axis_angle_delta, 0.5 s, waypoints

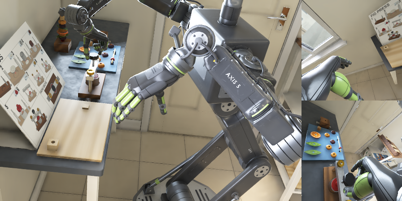R 433 -260 158, 0 -1 -100, -82 -57 1, 31, tips 15 15 124, 15 79 125, 6 43 74, -10 40 65, -21 39 59. L 406 359 325, 0 -1 -100, -100 0 0, 96, tips 15 12 123, 21 -106 124, 4 -106 125, -13 -107 122, -28 -104 102. Base. Camera 613 987 806, -28 -78 -56, -96 26 13

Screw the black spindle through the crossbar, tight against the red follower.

right position: 0.0 -0.2 -0.1; rotation: 0.00 0.01 1.00 62.7; gripper: 3.2; thumb: 0.0 0.0 0.0; index: 0.0 0.0 0.0; middle: 0.0 0.0 0.0; ring: 0.0 0.0 0.0; little: 0.0 0.1 -0.1
left position: 0.0 0.0 0.0; rotation: 0.91 0.40 0.12 0.4
base: 0.0 0.0 0.0
